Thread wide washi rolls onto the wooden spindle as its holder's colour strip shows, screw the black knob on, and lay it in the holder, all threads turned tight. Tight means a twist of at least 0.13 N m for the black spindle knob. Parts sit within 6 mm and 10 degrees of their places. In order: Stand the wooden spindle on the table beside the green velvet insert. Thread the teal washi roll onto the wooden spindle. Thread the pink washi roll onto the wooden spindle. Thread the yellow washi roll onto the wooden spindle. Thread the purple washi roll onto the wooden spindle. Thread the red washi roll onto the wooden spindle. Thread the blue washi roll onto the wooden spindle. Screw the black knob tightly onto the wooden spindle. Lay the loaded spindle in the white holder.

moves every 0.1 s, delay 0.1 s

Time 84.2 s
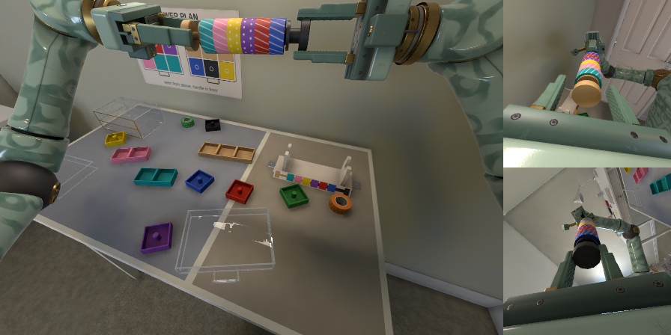C546 R515517331401505516500596471038e601562276 L480520339599510489488507401066e405564296 E508545

R498521499498500487500 L523536496528491520500
R498522499498500486500 L526536495511488522500
R499522499498500486500 L528532495502486522500
R498520499498500487500 L527526495499487520500
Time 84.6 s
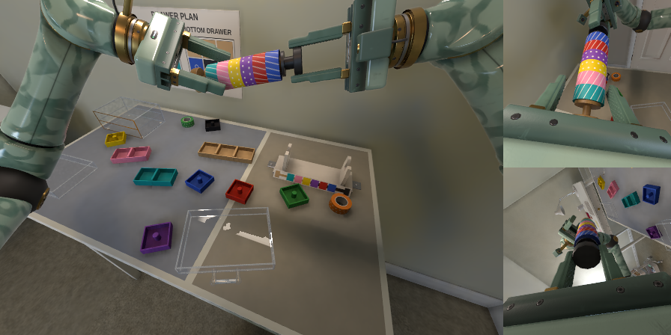C546 R514527331404525516519593467038e603557276 L490536337592539509494537407066e402564294 E508545

R498517499498500489500 L522519495499489517500
R498512500498500492500 L516513496499491513500
R499506500499500496500 L509506498499495508500
L503501499500498503500
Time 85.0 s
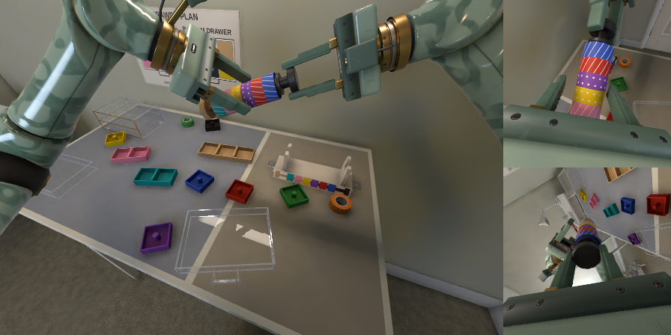C546 R514534332410540515533588465038e603552277 L499544336578559521499535406066e406556298 E508545

hold
hold
L500499499
R500499499501500500500
L501503498
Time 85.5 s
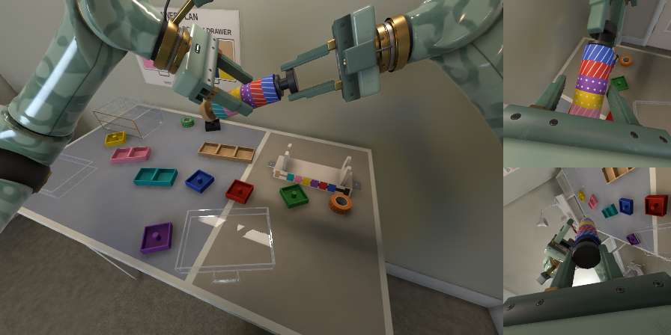C546 R514534332410540515533588465038e603552277 L499544336577559522500535406066e406556298 E508545

L503508497500500500475
L503508497
hold
hold
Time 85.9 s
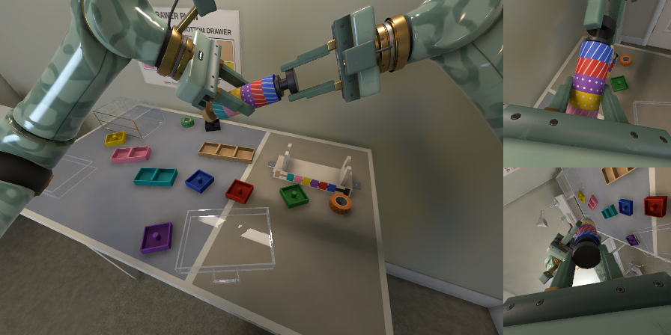C546 R514534332410541515534587465038e603551277 L500546335577559522500535406044e406557298 E508545

R499497499500500501522
R499498499 L500500499499500500496
L500499500
hold
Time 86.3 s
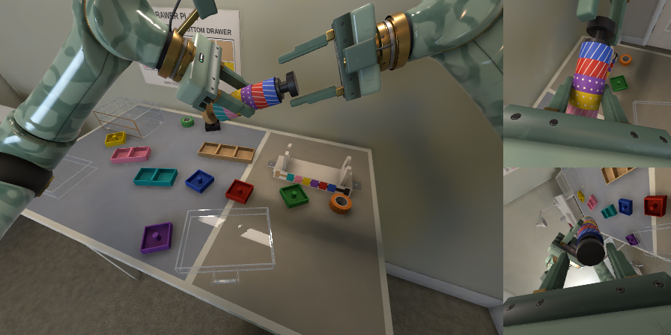C546 R513534332410541515534587465060e603551277 L500547335577559522500535406044e406557298 E508545

hold
R507496498
R517492496 L500499499
R531486494
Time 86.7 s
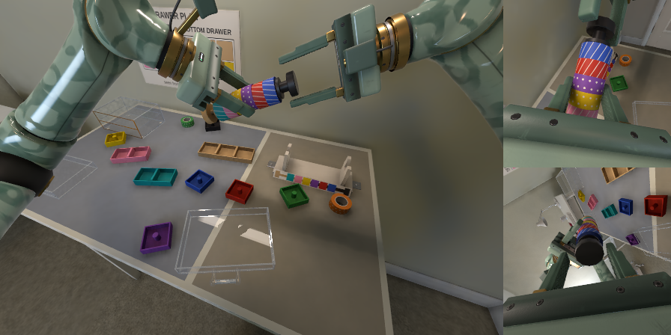C546 R515533331410540515533588465060e605551275 L500546336578559521500534406044e406557298 E508545

R544482492
R552482491 L505502499501501501500
R554485491 L512507500502501504500
R555488492 L523514502503502507500
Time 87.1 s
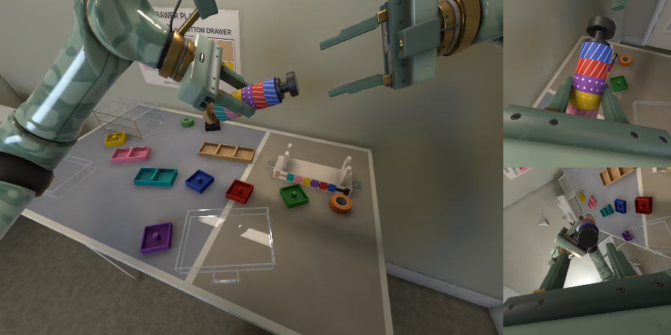C546 R531527329410540515533588465060e612548270 L501547336577560521499535406044e406557298 E508545

R555488492 L533520503504503509500
R549489492 L539524503504504510500e536496513
R538492493 L541526503504504511500
R523495496 L541526504505504512500
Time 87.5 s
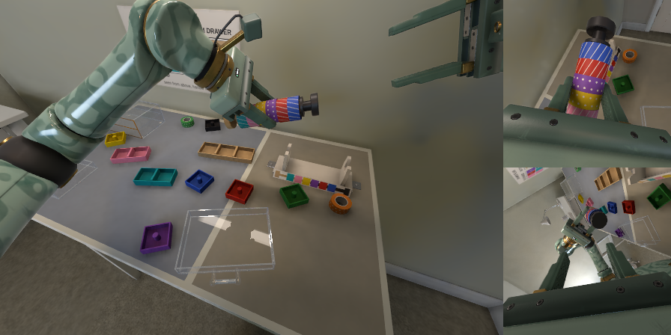C546 R553522326410540515533588465060e620545262 L513555337570568521490538408044e417555303 E508545

L540526504505504512500
R501499499 L540525503505504511500
L540525504505504511500
R500499499 L535521503504504509500
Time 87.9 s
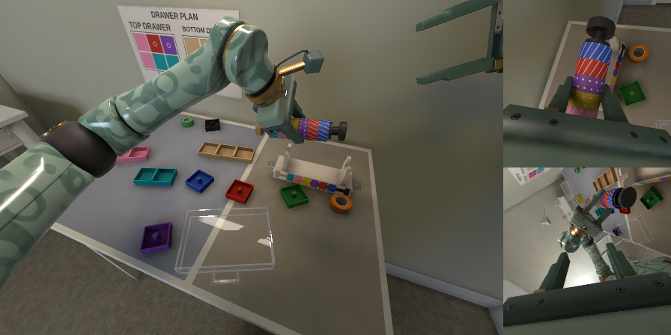C546 R559521325410540515533588465060e622543260 L530567339559578521478541411044e434552306 E508545

L526516502504503507500
L515509501503501504500
hold
L501499499500500500500
